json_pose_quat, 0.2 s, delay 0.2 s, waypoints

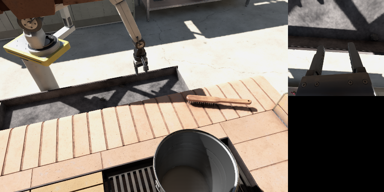R 459 266 104, 6 -2 -100, -62 -78 -2, 45. Camera 868 -499 879, -31 59 -75, 90 44 -2
{"arm": {"position": [0.459, 0.266, 0.104], "rotation": [0.001, -0.944, 0.329, -0.029], "gripper": 0.045}}

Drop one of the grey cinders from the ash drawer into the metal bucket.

{"arm": {"position": [0.419, 0.220, 0.099], "rotation": [0.026, -0.969, 0.246, -0.025]}}
